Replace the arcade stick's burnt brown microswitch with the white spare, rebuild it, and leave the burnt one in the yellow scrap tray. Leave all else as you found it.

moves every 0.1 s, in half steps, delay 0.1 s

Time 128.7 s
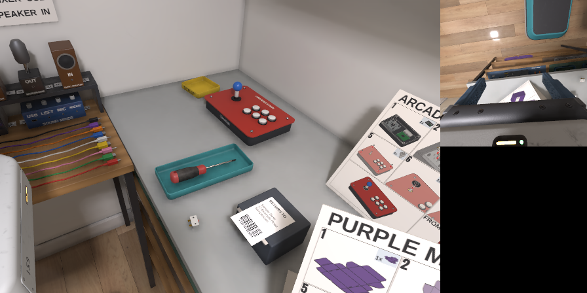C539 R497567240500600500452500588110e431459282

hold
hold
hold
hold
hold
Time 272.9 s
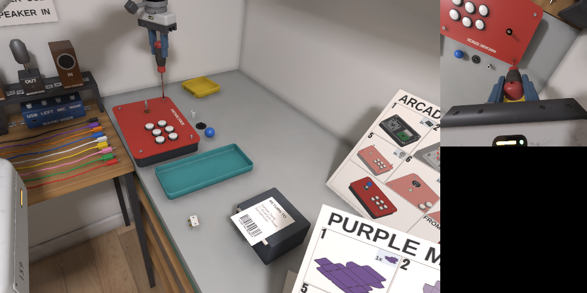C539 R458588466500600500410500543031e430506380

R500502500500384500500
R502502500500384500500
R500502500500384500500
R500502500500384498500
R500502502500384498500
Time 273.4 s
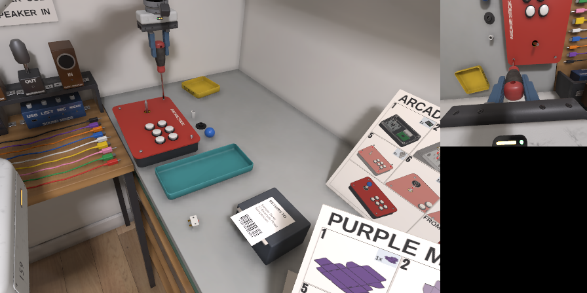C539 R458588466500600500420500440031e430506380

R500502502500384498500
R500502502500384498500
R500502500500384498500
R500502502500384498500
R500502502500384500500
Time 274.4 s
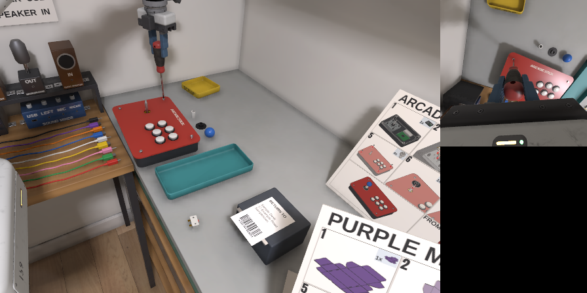C539 R458588467500600500584500446031e430507381

R500502500500500500500
R500500500
R500494500
R500488500500508500500
R500488500500548500500
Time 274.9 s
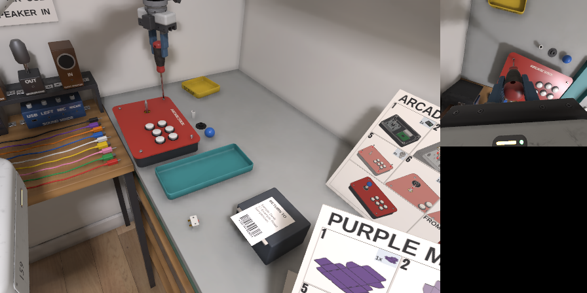C539 R458587467500600500584500446031e430507381

R500494500500592500500
R500498498500612502500
R500498498500616502500
R500498498500616500500
R500498500500616500500
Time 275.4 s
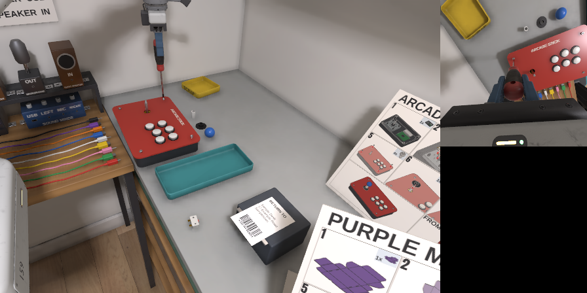C539 R458586467500600500511500401031e430506380

R500498500500616500500
R500498498500616502500
R500500498500616502500
R500500498500616500500
R498500498500616500500
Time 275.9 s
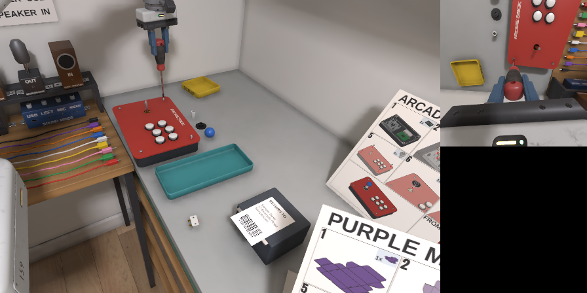C539 R458586467500600500417500444031e430506380

R498498498500616502500
R500498500500616502500
R500498500500616500500
R498500500500616500500
R498498500500616502500
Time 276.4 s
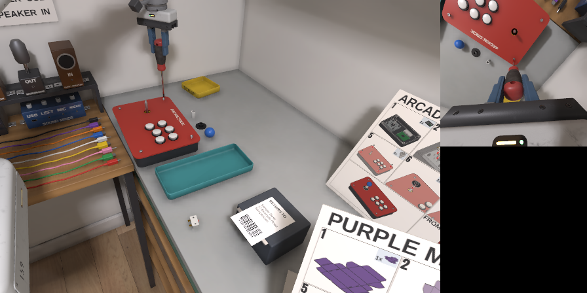C539 R458586466500600500411500546031e430506380

R498498500502616502500
R500500500500616500500
R498498500500616500500
R500500502500616500500
R500500500500616502500
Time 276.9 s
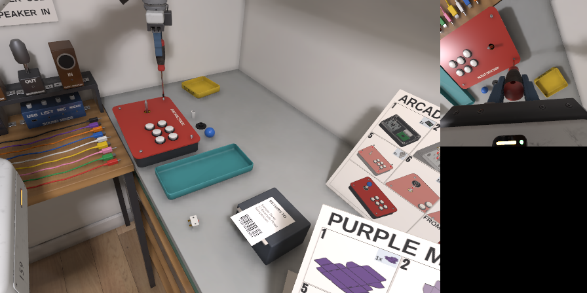C539 R458586466500600500500500600031e430506380

R500500500502608502500
R500506500502568500500
R500510500500516500500
R498508500500456500500
R498502500500408498500
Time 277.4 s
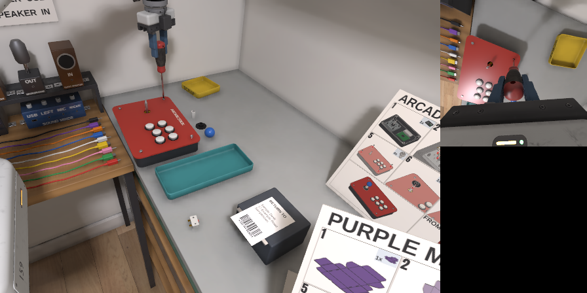C539 R458587467500600500553500585031e430506380

R498502500500388498500
R500502500500384500500
R502502500500384500500
R500502498500384500500
R500502500500384498500
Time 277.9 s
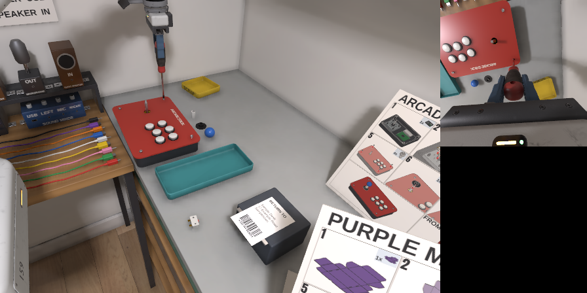C539 R458587466500600500463500593031e430506380

R500502500500384500500
R502502500500384500500
R500502500500384500500
R500502500500384498500
R500502500500384498500
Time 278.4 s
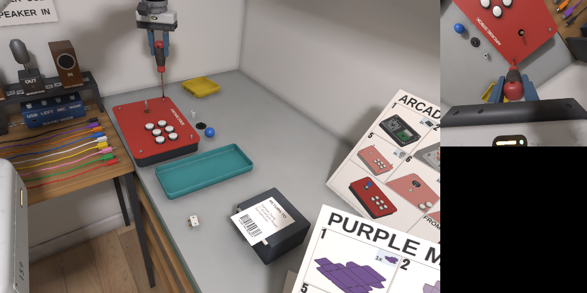C539 R458587466500600500400500501031e430506380

R500502500500384500500
R500502502500384500500
R500502502500384498500
R500502502500384498500
R500502500500384500500
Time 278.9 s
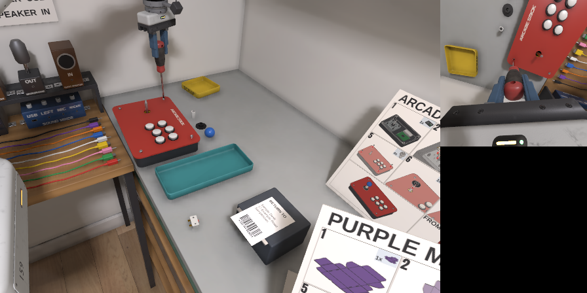C539 R458587467500600500453500412031e430506380

R500502500500384500500
R500502500500384498500
R498502502500384498500
R498502502500384498500
R500502500500392500500
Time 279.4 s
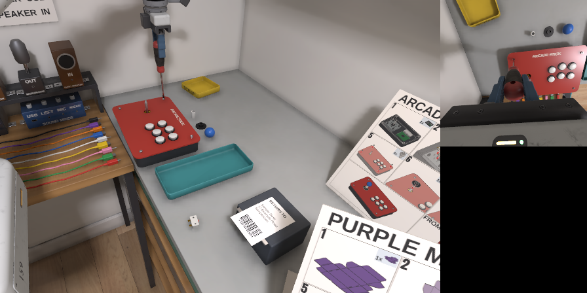C539 R458587467500600500546500411031e430507381

R500502500500432500500
R500502500500476500500
hold
hold
R500494500
R500488500500508500500
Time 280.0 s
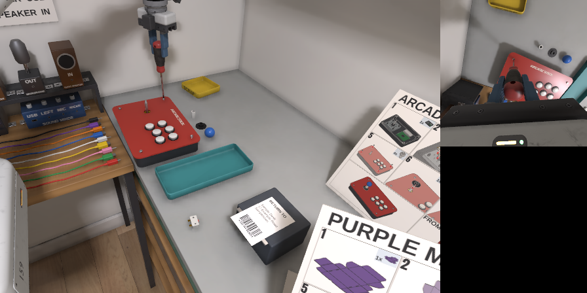C539 R458587467500600500584500446031e430507381

R500488500500548500500
R500494498500592500500
R500498500500612502500
R500498500500616502500
R500498498500616500500
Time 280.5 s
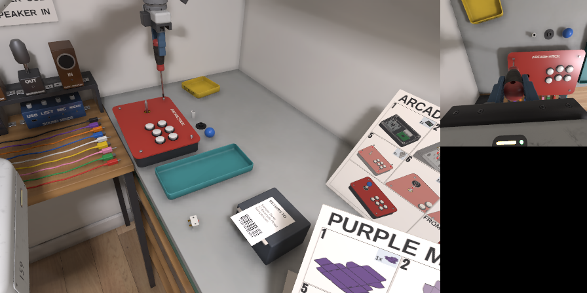C539 R458586467500600500552500415031e430506380

R500498498500616500500
R500498498500616500500
R500500498500616502500
R500500498500616502500
R500498498500616502500
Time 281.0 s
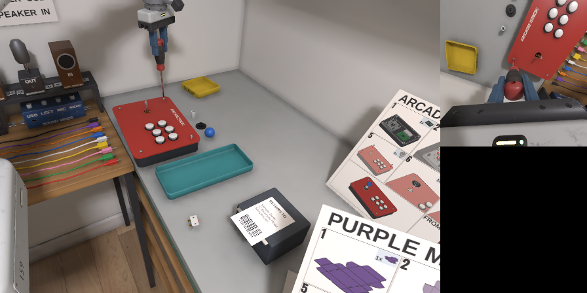C539 R458586467500600500440500420031e430506380

R500498500500616500500
R498500500500616500500
R498500500500616502500
R498498498500616502500
R500498498500616502500
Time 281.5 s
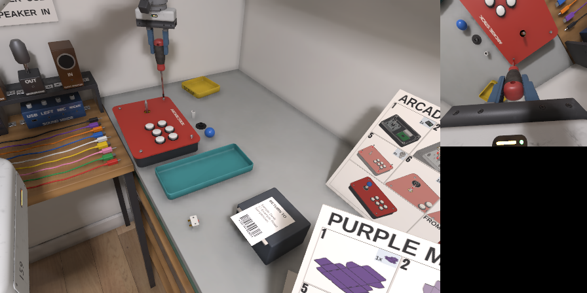C539 R458586466500600500401500516031e430506380

R498498500500616500500
R498500500500616500500
R498500500500616500500
R500498500500616502500
R500498502502616502500
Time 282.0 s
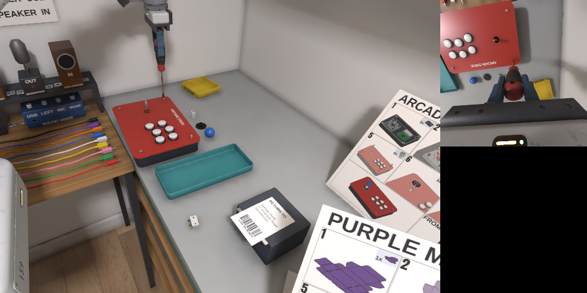C539 R458586466500600500468500595031e430506380

R500500502500616500500
R500500500500608500500
R500506500500568500500
R500510500500516500500
R498508500500456500500
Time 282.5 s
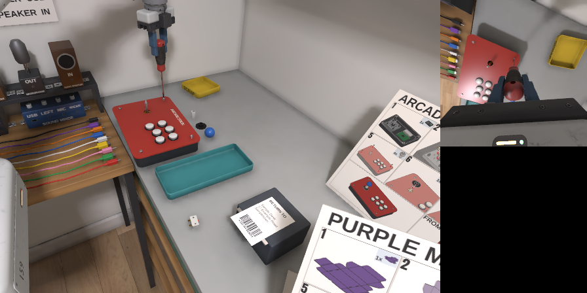C539 R458586467500600500557500582031e430506380

R498504500500408500500
R500502498500388498500
R500502498500384500500
R500502498500384500500
R500502500500384500500
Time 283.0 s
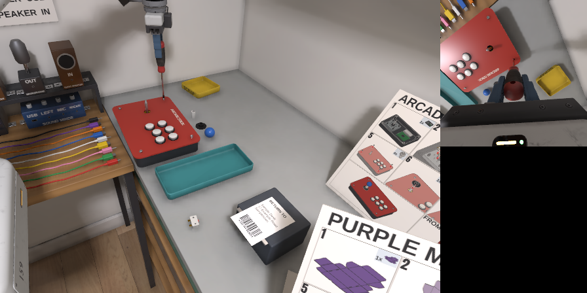C539 R458587466500600500484500599031e430506380

R500502500500384500500
R500502500500384500500
R500502500500384500500
R500502500500384498500
R500502500500384498500
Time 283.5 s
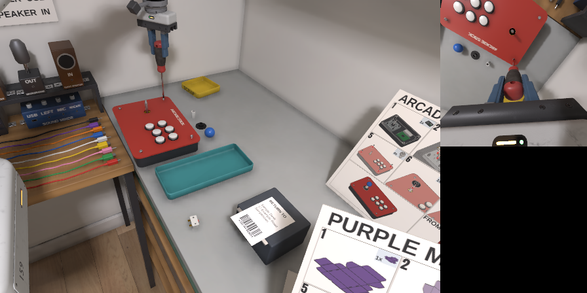C539 R458587466500600500405500532031e430506380

R500502500500384500500
R502502502500384500500
R500502502500384500500
R500502502500384498500
R500502500500384498500
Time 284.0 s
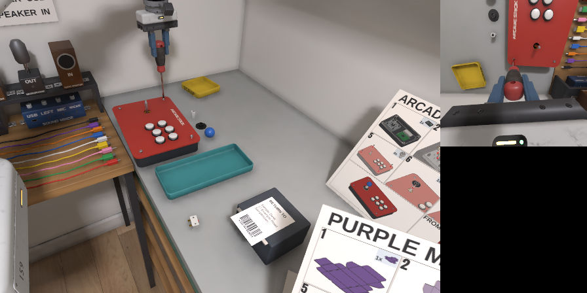C539 R458587467500600500427500432031e430506380

R500502500500384498500
R500502502500384500500
R500502502500384498500
R498502502500384498500
R498502500500384498500
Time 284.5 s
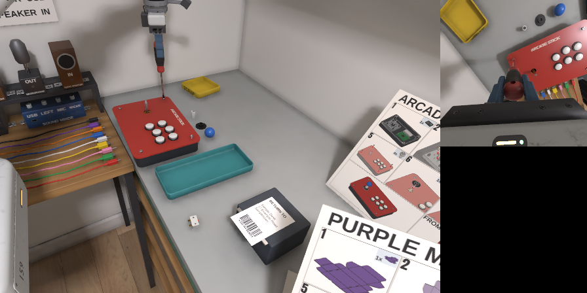C539 R458587467500600500526500403031e430507381

R500502500500392500500
R500502500500432500500
R500502500500476500500
hold
hold
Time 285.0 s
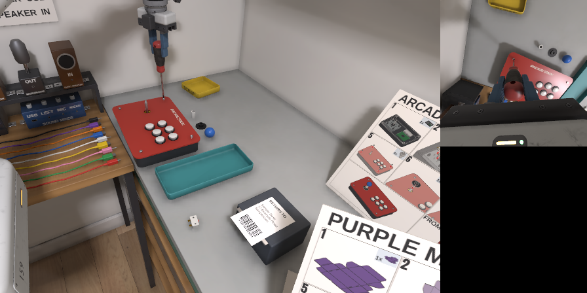C539 R458587467500600500584500446031e430507381

R500494500
R500488500500508500500
R500488500500548500500
R500494498500592500500
R500498498500612502500
R502498500500616502500
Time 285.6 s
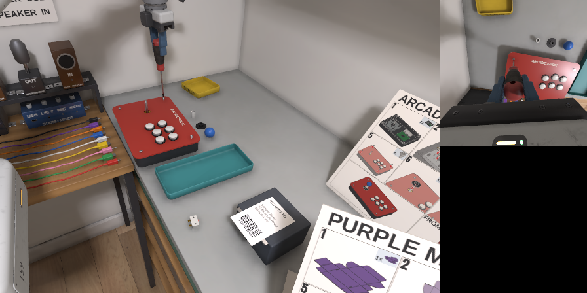C539 R458586467500600500561500421031e430506380

R502498498500616500500
R500500498500616500500
R498498498500616500500
R500498498500616502500
R500498500500616502500
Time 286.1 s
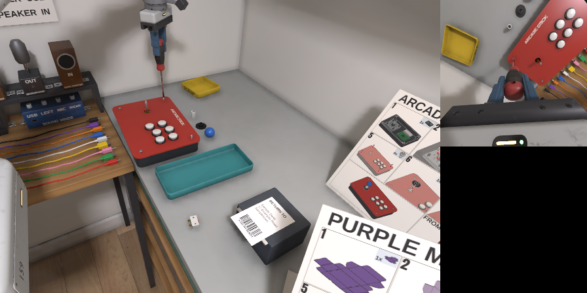C539 R458586467500600500468500405031e430506380

R500500500500616502500
R498500498500616500500
R498498498500616500500
R498498500500616502500
R498500500500616502500
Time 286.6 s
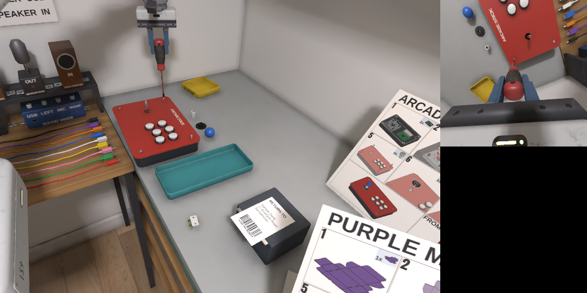C539 R458586466500600500400500494031e430505380

R500500500500616502500
R498498500500616500500
R498498500500616500500
R498498500500616500500
R500498500500616502500
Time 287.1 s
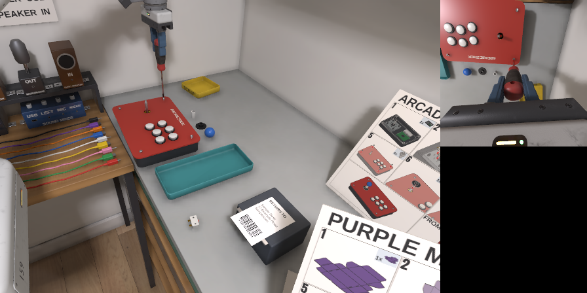C539 R458586466500600500439500579031e430506380

R500498500502616502500
R500500500500616500500
R500500500500608500500
R500506500500568500500
R500512500500516500500
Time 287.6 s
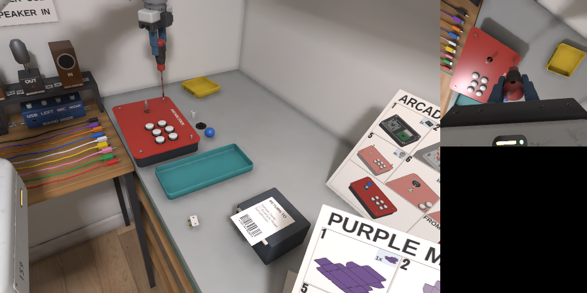C539 R458586467500600500549500587031e430506380

R500510500500456500500
R498504500500408500500
R498502498500388498500
R500502498500384498500
R500502500500384500500
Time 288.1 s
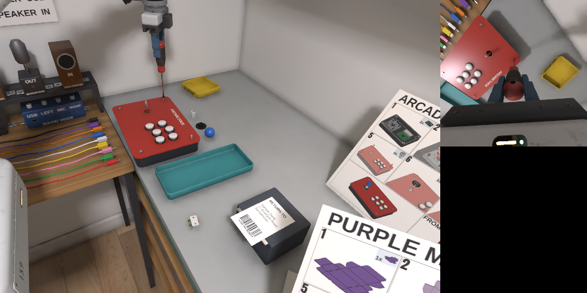C539 R458587466500600500506500600031e429506380

R502502500498384500500
R500502500500384500500
R500502500500384500500
R500502500500384500500
R500502500500384500500
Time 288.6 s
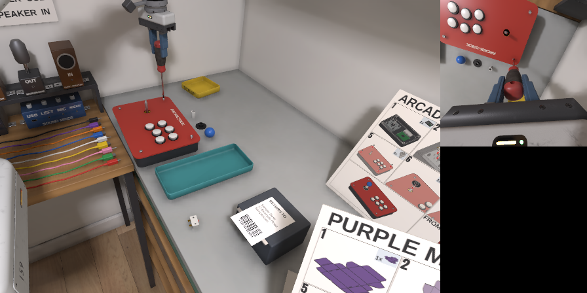C539 R458587466500600500415500552031e430506380

R500502500500384500500
R500502500500384500500
R500502500500384498500
R500502500500384498500
R500502502498384498500
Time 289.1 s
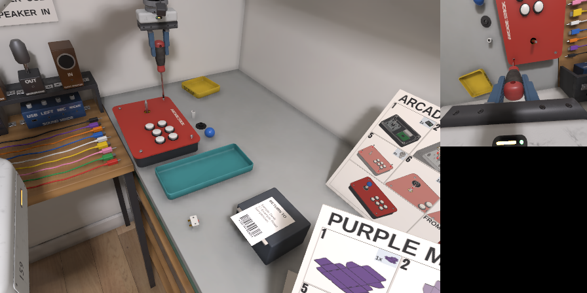C539 R458587466500600500414500449031e430506380

R500502502498384500500
R500502500500384500500
R500502500500384500500
R500502500500384498500
R498502502500384498500
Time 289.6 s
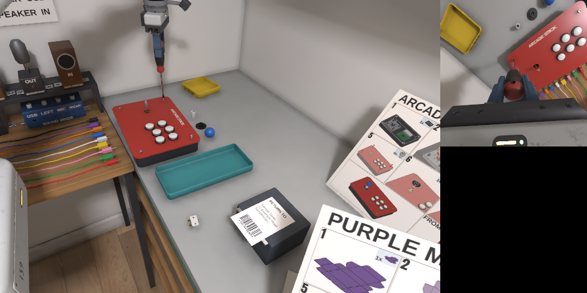C539 R458587467500600500494500400031e430507381

R498502500500384498500
R500502500500392498500
R500502500500432500500
hold
R500502500500496500500
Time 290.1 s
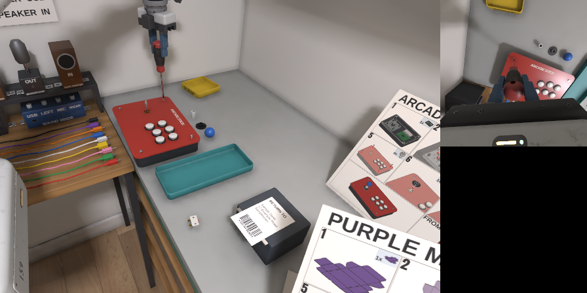C539 R458587467500600500583500445031e430506381

hold
hold
R500494500
R500488500500510500500
R500488500500546500500
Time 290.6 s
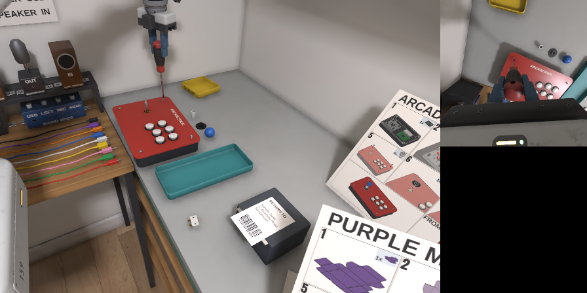C539 R458587467500600500585500447031e430506380

R500494500500586500500
R500498500500606502500
R500498500500608502500
R502498498500608500500
R500498498500608500500
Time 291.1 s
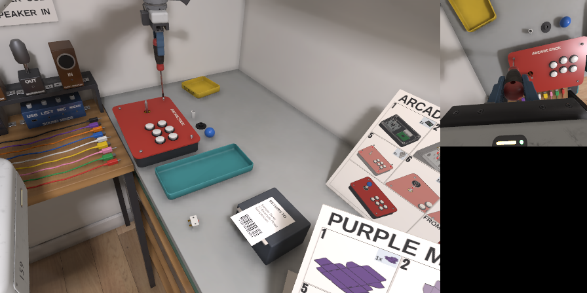C539 R458586467500600500527500404031e430506380

R498498498500608502500
R500500498500602502500
R500506500500564500500
R500512500500516500500
R500510500500458500500
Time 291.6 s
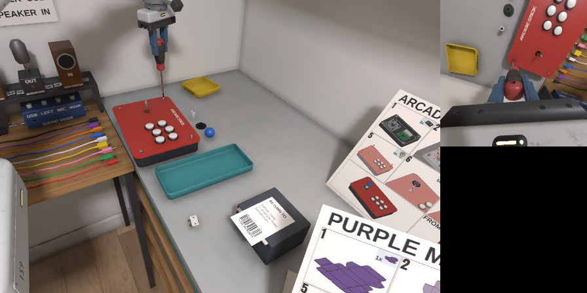C539 R458586467500600500445500417031e430506380

R500504500500414500500
R500502500500394500500
R500502500500392498500
R500502500500392498500
R500502500500392498500
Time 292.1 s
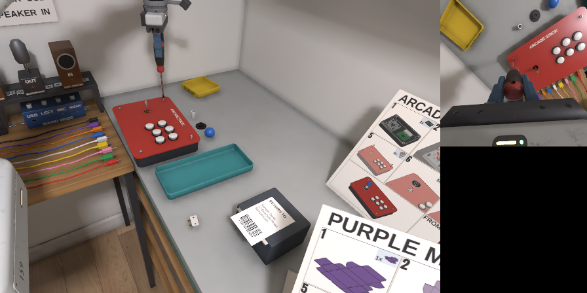C539 R458587467500600500511500401031e430506380

R500502502500392500500
R498502502500398500500
R498502500500436498500
hold
R500502500500496500500
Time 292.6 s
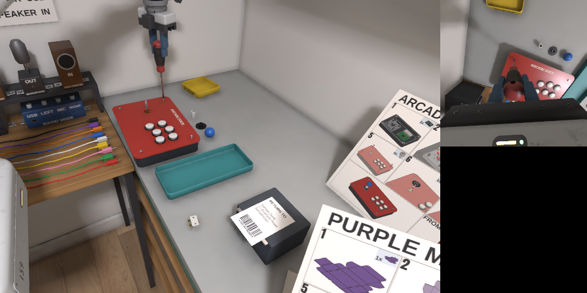C539 R458587467500600500583500445031e430506381

hold
hold
R498472498500508500500
R496446498500518500500
R491442495500542500500
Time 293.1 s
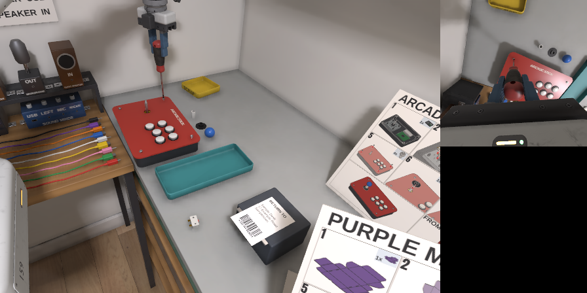C539 R458586467500600500583500445031e430506380

R487464492500564500500
R483482490500582502500
R481492488500594502500
R477496487500602500500
R475498487500608500500
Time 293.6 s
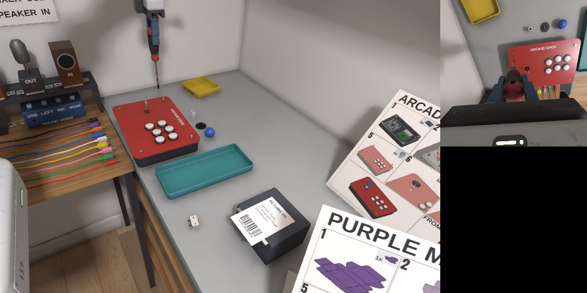C539 R454577465500600500536500407031e427500377

R475500487500612502500
R478498485500614502500
R478498485498614502500
R475498487498612502500
R475500487500612502500
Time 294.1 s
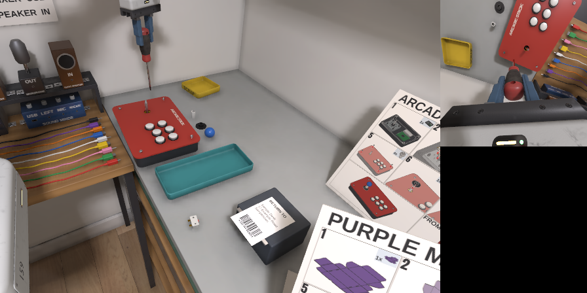C539 R448577461500600500438500422031e424494374

R475500487500614500500
R476498485500614500500
R476498485500614502500
R477498487500614502500
R477498487500612502500
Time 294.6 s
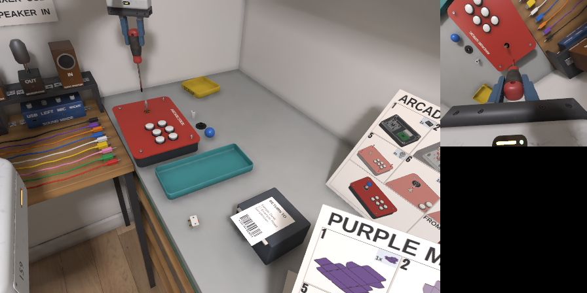C539 R441577458500600500401500516031e420489371

R475500487500612500500
R476500485500614500500
R476498485500614502500
R478500485500612502500
R477498487500612502500
